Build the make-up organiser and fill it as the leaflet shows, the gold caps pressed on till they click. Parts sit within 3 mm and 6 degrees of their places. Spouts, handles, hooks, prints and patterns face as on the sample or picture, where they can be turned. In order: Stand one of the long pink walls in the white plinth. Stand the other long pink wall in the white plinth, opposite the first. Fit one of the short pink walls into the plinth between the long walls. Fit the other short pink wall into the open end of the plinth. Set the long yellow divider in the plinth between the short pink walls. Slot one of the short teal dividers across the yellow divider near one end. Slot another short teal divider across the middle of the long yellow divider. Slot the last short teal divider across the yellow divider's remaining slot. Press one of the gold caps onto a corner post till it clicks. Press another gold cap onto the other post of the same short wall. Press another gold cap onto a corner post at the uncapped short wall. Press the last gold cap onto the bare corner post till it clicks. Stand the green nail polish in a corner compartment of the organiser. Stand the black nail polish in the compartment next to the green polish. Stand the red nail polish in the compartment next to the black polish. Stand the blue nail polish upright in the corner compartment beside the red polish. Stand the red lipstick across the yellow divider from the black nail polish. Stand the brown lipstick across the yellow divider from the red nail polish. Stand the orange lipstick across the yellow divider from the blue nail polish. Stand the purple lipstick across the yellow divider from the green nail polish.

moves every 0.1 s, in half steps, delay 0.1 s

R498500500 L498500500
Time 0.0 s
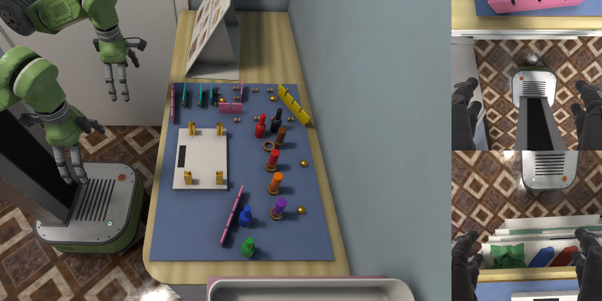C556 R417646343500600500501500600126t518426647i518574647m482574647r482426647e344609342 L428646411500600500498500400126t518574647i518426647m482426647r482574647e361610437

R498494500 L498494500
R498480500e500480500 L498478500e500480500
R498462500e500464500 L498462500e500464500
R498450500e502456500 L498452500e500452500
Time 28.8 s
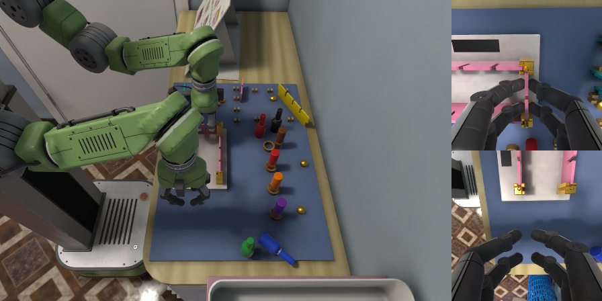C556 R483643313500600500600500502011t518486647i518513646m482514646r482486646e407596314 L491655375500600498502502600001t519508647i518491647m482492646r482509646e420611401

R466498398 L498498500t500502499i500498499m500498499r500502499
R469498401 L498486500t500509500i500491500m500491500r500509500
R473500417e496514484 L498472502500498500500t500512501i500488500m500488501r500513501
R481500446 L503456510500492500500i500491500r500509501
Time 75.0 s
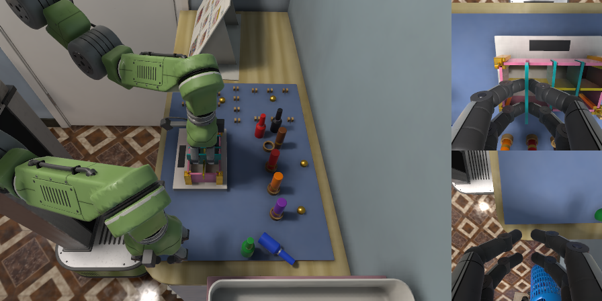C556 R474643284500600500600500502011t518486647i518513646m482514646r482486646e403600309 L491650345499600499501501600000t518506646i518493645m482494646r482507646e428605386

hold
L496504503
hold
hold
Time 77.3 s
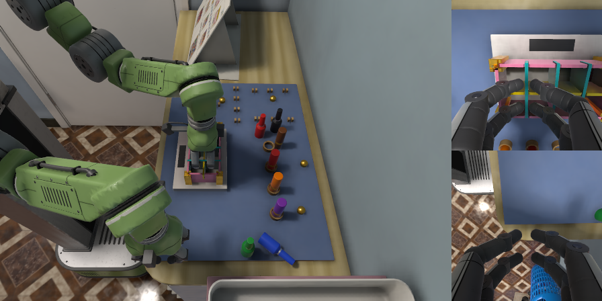C556 R474643284500600500600500502011t518486647i518513646m482514646r482486646e404599309 L491652345500600499501501600008t519512645i518488645m482489646r482512646e428606387

L496476503t500501501r500501501
Lt500501501i500499501
L498498502
hold
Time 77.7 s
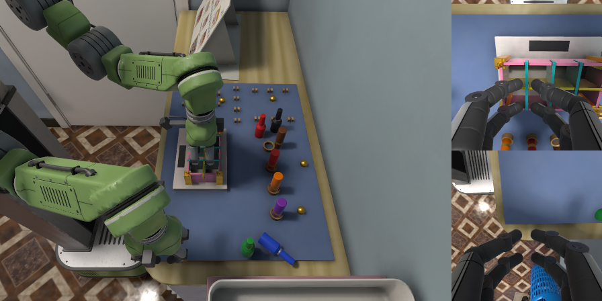C556 R474643284500600500600500502011t518486647i518513646m482514646r482486646e404599309 L491648345500600499501501600011t519513647i518486647m482487646r482513647e428604386

Lt500501500m500499500r500501500
Lt500509503i500491503m500491503r500509503
Lt500527506i500472506m500471506r500528506
Lt500546503i500453503m500452503r500547503
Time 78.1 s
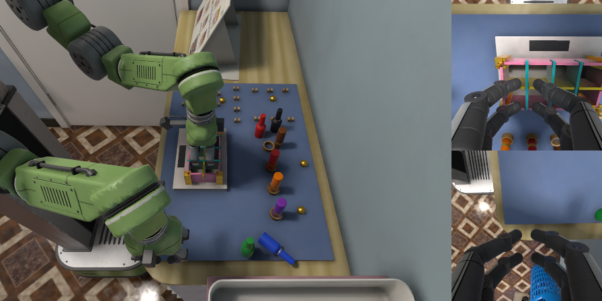C556 R474643284500600500600500502011t518486647i518513646m482514646r482486646e404599309 L491647344500600499501501600021t519519649i518482649m482482648r482518648e428604386

Lt500545498i500451497m500450497r500549497
Lt500533494i500466494m500466494r500535494
Lt500517495m500483495
hold
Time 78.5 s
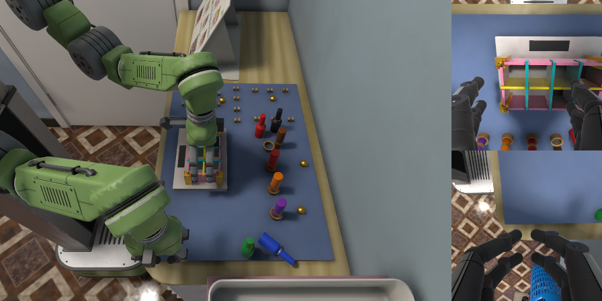C556 R474643284500600500600500502011t518486647i518513646m482514646r482486646e404599309 L491648344500600499501501600126t519572647i518429648m482428647r482572648e428604386

Lr500502499
hold
L499496504t500492500i500503500m500504500r500496500
L499488508500498500500t500486500i500509500m500510500r500491500
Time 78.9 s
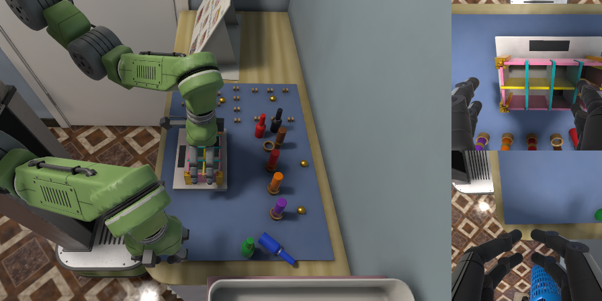C556 R474643284500600500600500502011t518486647i518513646m482514646r482486646e404599309 L491647344500600499501501600126t519574646i518427647m482427647r482574647e428604386

L501482520502492500500t500488500i500511500m500512500r500489500
L506486544506480497500t500492500i500510500m500511500r500489500
L511494569508468497500t500494500i500510499m500511500r500489500
L512500589509458495500i500510500m500511500r500489500
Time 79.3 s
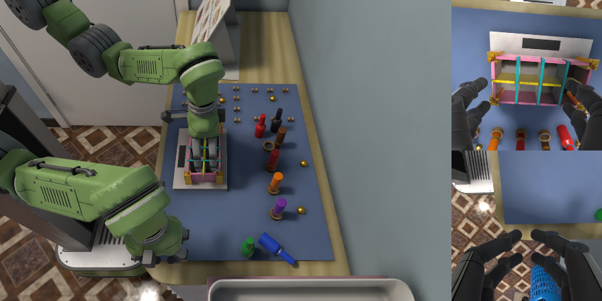C556 R474643284500600500600500502011t518486647i518513646m482514646r482486646e404599309 L492645351501600501491499600103t519559647i518440647m482441647r482560647e428603388

L515500601511452492500t500496500i500510500m500511500r500489500
L516498607511448492500t500494500i500511500m500511498r500489500
L518498607511448490500t500493500i500511496m500512493r500489495
L518500607513448490500t500492500i500511492m500512488r500489491
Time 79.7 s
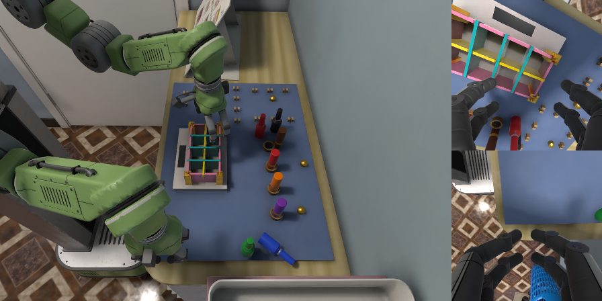C556 R474643284500600500600500502011t518486647i518513646m482514646r482486646e404599309 L496645375505599510453493588080t519551647i518455646m482457644r482544646e426606397

L516500607513448488500t500492498i500512486m500512486r500488485
L516500607510450487500t500491494i500511487m500511490r500489488
L516502607510450485500t500491492i500510492m500511496r500490493
L516508605510452485500t500491489i500510497m500510499r500490498
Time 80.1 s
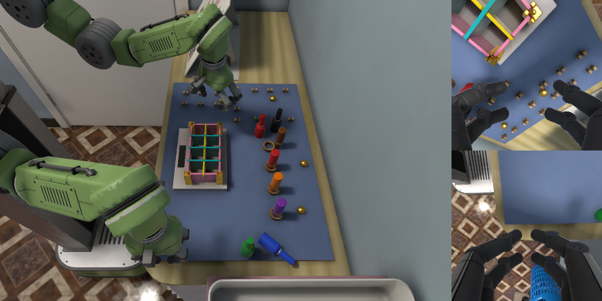C556 R474643284500600500600500502011t518486647i518513646m482514646r482486646e404599309 L501645397508598520423494564053t518539641i518470631m482472631r482529631e425609403

L515522599510454485500t500489489i500510499m500505499r500489499
L513544585508462487500t500491493i500506500m500505500r500494500
L511560565507470489500t500492497i500505500m500504500r500495500
L505568540503482492500t500493499i500503500r500498500
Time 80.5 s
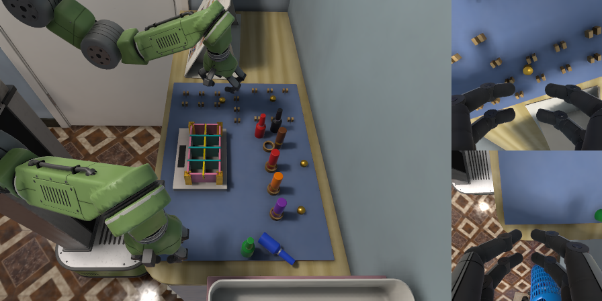C556 R474643284500600500600500502011t518486647i518513646m482514646r482486646e404599309 L504654416510596528408498539032t518527631i518479631m482479631r482520631e424615408

L502560518501492496500t500494500
L499540504t500495500
L498520498t500498500r500499500
Lt500497498i500507497m500507497r500493497
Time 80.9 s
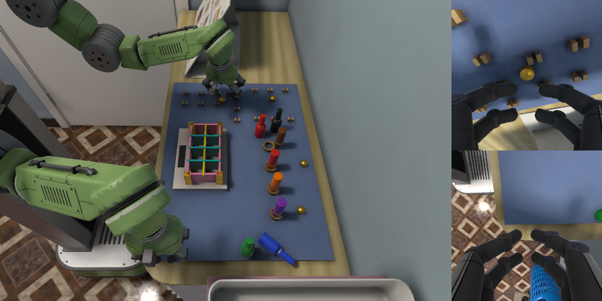C556 R474643284500600500600500502011t518486647i518513646m482514646r482486646e404599309 L504663418510595529406499535024t518521631i518481631m482481631r482519631e423617409

Lt500498500i500501500m500501500r500499500
Lm500499500r500501500
Li500497501m500497501
L498502502
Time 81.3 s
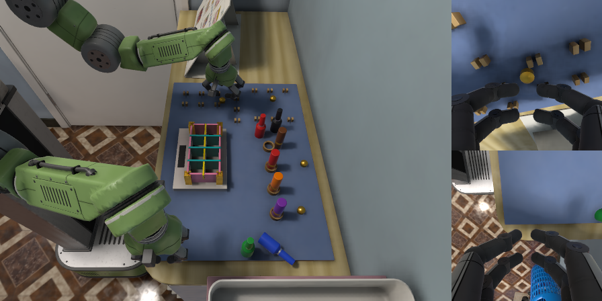C556 R474643284500600500600500502011t518486647i518513646m482514646r482486646e404599309 L504663418510595529406500535020t518519631i518482630m482482630r482517630e422617409

L500510502
L500518502
L498520500
L496518501
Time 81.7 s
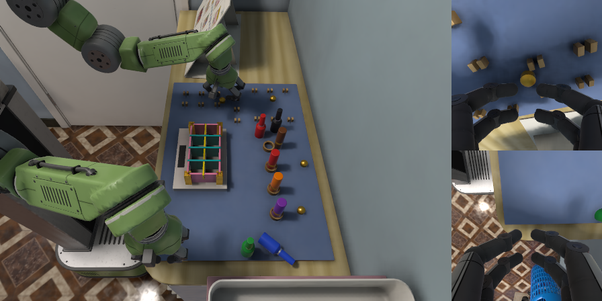C556 R474643284500600500600500502011t518486647i518513646m482514646r482486646e404599309 L504666418510595529406499535021t518519631i518482630m482482630r482518630e422618409

L498510500
L498504500
hold
hold
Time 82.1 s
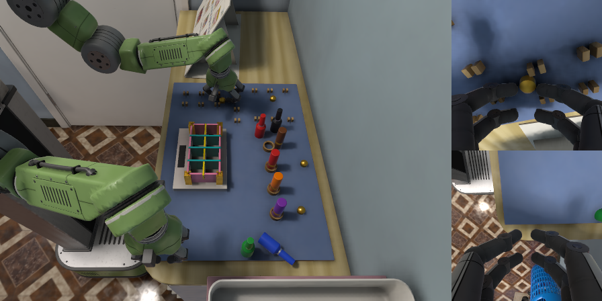C556 R474643284500600500600500502011t518486647i518513646m482514646r482486646e404599309 L504668418510595529406500535021t518519631i518482630m482482630r482518630e422618409

Lt500498499i500501500m500501500r500499500
Lt500494499i500505500m500504500r500495500
Lt500494500
Li500505500m500504500r500495500
Lt500502500i500500499m500504501r500495501
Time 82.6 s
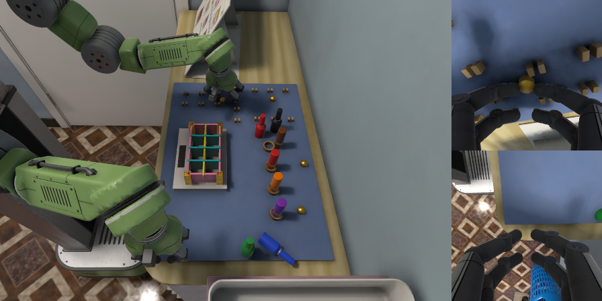C556 R474643284500600500600500502011t518486647i518513646m482514646r482486646e404599309 L504668418510595529407500535015t518515631i518484631m482485630r482514630e422618409

Li500500499m500504500r500495500
Lm500505500r500495500
Lm500505500r500495500
Lm500505500r500495500
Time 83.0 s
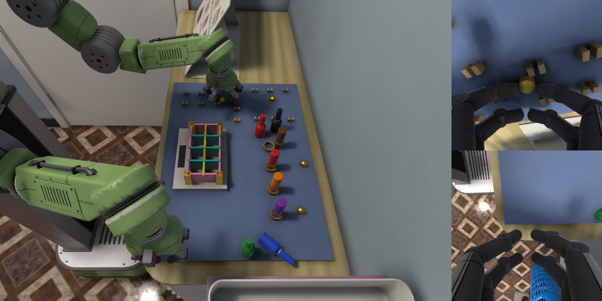C556 R474643284500600500600500502011t518486647i518513646m482514646r482486646e404599309 L504668418510595529406500535017t518517631i518484630m482491631r482508631e422618409

Lm500505500
Lt500497499i500503499m500502498r500498498
Lt500494498i500506497m500505496r500495496
Li500506498m500504497
Lt500496499
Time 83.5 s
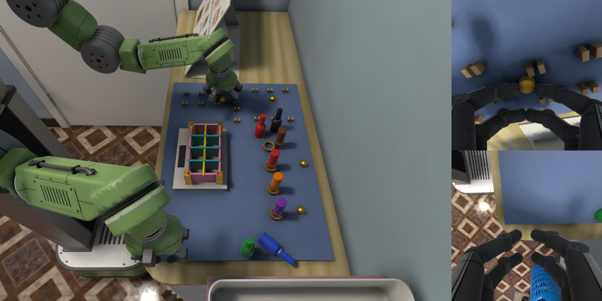C556 R474643284500600500600500502011t518486647i518513646m482514646r482486646e404599309 L504668418510595529406500535014t518515630i518484630m482493630r482506630e422618409

Lr500496498
hold
Lm500504498r500495498
hold
L498494502t500496498i500506498
L498484502
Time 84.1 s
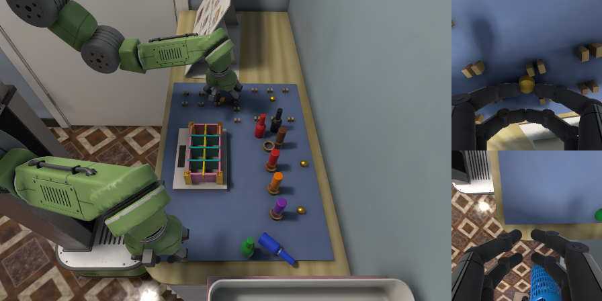C556 R474643284500600500600500502011t518486647i518513646m482514646r482486646e404599309 L504668418510595529407500535014t518514631i518485630m482493630r482505630e422618409

L499460496m500505498
L498434488
L496420470
L495418448
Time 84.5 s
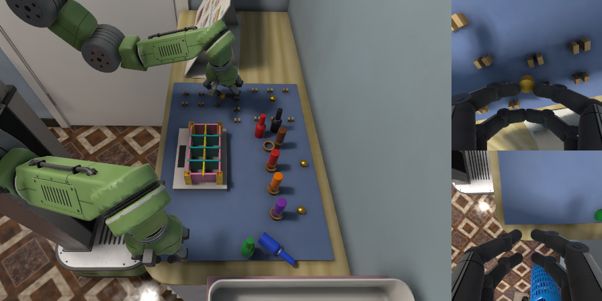C556 R474643284500600500600500502011t518486647i518513646m482514646r482486646e404599309 L504660417511595529407500536013t518514631i518485631m482493630r482505630e423617408

L494436424500498500500
L494462408
L493484402500498502500
L493494402
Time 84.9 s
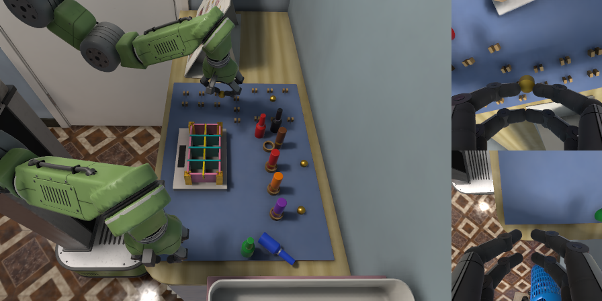C556 R474643284500600500600500502011t518486647i518513646m482514646r482486646e404599309 L503647400511595529406500535013t518514631i518485631m482493630r482505630e427611401

L492500412500498500500
L495502428
L496506452498498500500
L495510474
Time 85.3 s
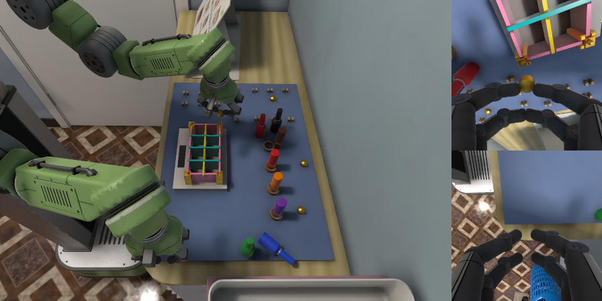C556 R474643284500600500600500502011t518486647i518513646m482514646r482486646e404599309 L503647382510595530406499534013t518514631i518485631m482493630r482505630e429609394

L497508490
L498504500
hold
hold
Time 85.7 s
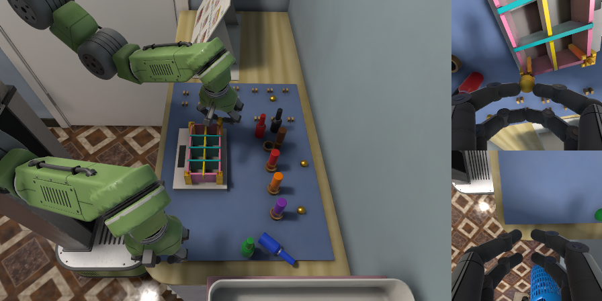C556 R474643284500600500600500502011t518486647i518513646m482514646r482486646e404599309 L502649380509595529406499533013t518514631i518485631m482493630r482505630e429610393

L498500502494500501500
L498504502490500501500
L499506504
L499508504
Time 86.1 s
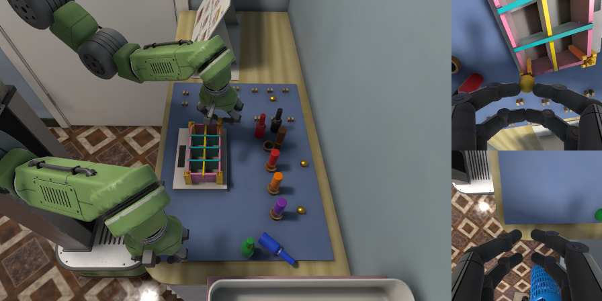C556 R474643284500600500600500502011t518486647i518513646m482514646r482486646e404599309 L502650380509596526406500533013t518514631i518485631m482493630r482505630e429610394

L498510502
L498510500
hold
hold
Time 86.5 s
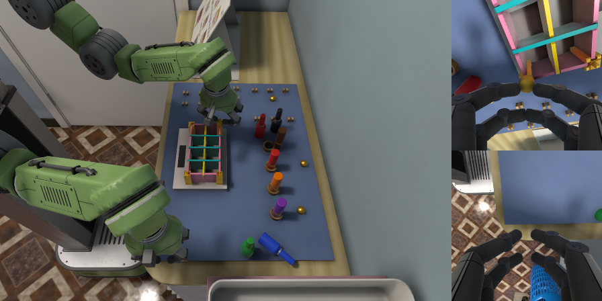C556 R474643284500600500600500502011t518486647i518513646m482514646r482486646e404599309 L502652380509596525406500533013t518514631i518485631m482493630r482505630e429611395

L498504502i500506497
L498508502
L498514502
L496522503
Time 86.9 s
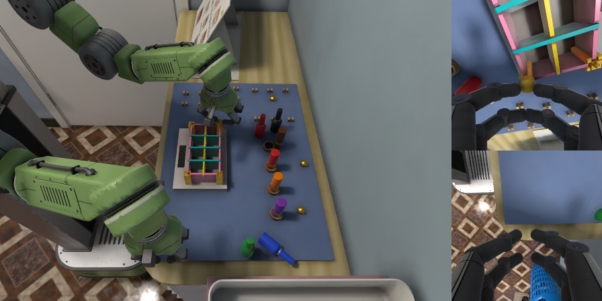C556 R474643284500600500600500502011t518486647i518513646m482514646r482486646e404599309 L503652380509596525406500533014t518515630i518485630m482493630r482505630e429611395

L496528503t500496499
L496532503i500505499
L496536503
hold
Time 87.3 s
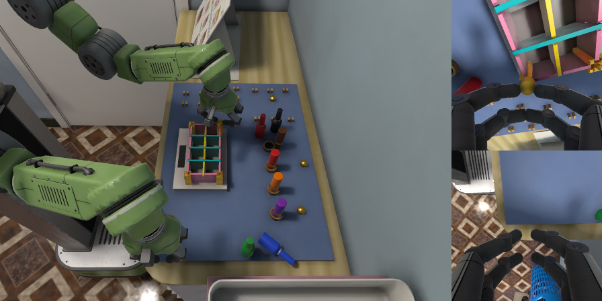C556 R474643284500600500600500502011t518486647i518513646m482514646r482486646e404599309 L503653380510597524406502533015t518515628i518485628m482493630r482505630e429612395

L496524501
L498502500i500507499m500505497r500494497
L498492500t500495501i500508498m500506496r500493496
L498482502i500509497m500507496
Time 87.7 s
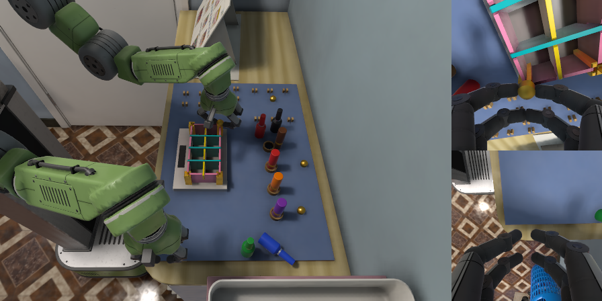C556 R474643284500600500600500502011t518486647i518513646m482514646r482486646e404599309 L502655380509597524406500533015t518515629i518484630m482493630r482505630e428612395

L496484503t500493497i500509496m500508495r500492495
Lt500492495i500511494m500509495
L498490500t500490495i500513493m500510495r500490494
Lt500490494i500514492m500511493r500489493
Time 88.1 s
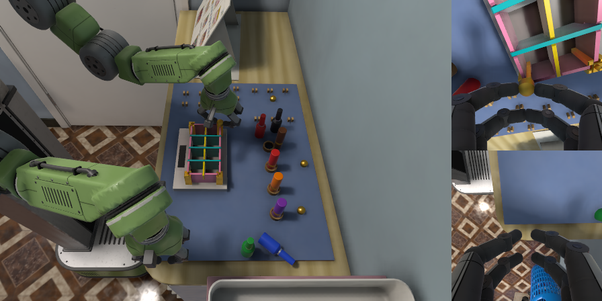C556 R474643284500600500600500502011t518486647i518513646m482514646r482486646e404599309 L502654380508596525406500533015t518515631i518484632m482493630r482505630e428612395

hold
Lt500490494i500516491m500512493r500487492
L498498502t500490493m500513492
Lt500489493i500517490m500514491r500486491
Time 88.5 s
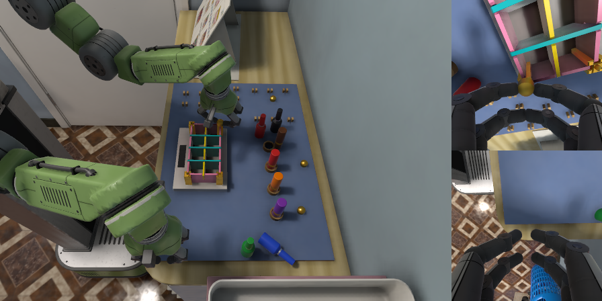C556 R474643284500600500600500502011t518486647i518513646m482514646r482486646e403599309 L502653380509596525406500533014t518514631i518484632m482494630r482505630e428612395

hold
Lt500488492i500518489m500515490r500485490
L496494501500500500500t500489493i500516491m500513492r500486491
L498494502t500495498i500507497m500506497r500494497
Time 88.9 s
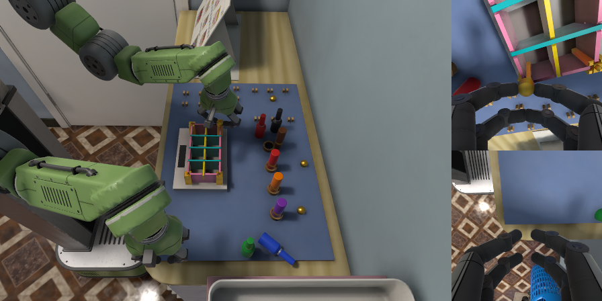C556 R474643284500600500600500502011t518486647i518513646m482514646r482486646e403599309 L502653380509596526406500533014t519514631i518484632m482494630r482505630e428612395

L498492502t500501500i500500501m500499500r500501500
L498492502498500500500t500501500i500499500m500498500r500502500
Lt500501499i500499499m500497500r500503500
Lt500502499i500498499
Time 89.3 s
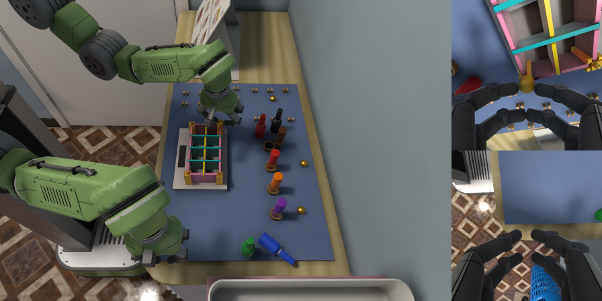C556 R474643284500600500600500502011t518486647i518513646m482514646r482486646e403599309 L503652380509596525406500533018t519516631i518482632m482492630r482507631e428611395

L498500500t500504499i500496499m500495500r500505500
L498492500i500495499m500490500r500511500
L498482502t500501500i500498499
L503480508500502500500i500501499m500495500
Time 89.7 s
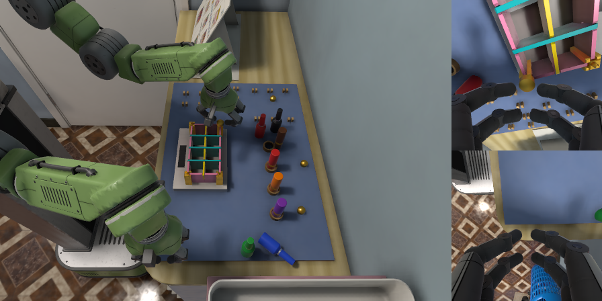C556 R474643284500600500600500502011t518486647i518513646m482514646r482486646e404599309 L503651380509596525406500533025t519519631i518478631m482483630r482516631e429611394

L512482515500504500500i500503499m500498500
L528488529502508498500
L546496544504512497500i500502500
L562500556506514497500
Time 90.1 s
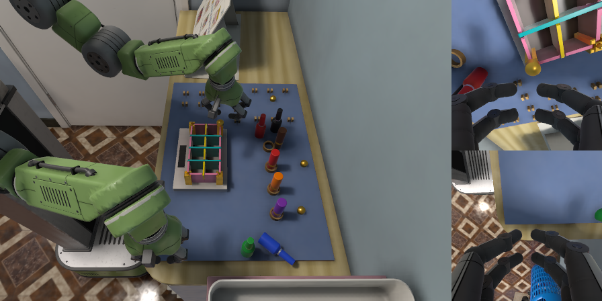C556 R474643284500600500600500502011t518486647i518513646m482514646r482486646e404599309 L507648384510596526407500537022t519519631i518481630m482482630r482518631e431609395

L571498563505516495500
L573498567505518495500
L573498567505518493500
L573500567505518493500
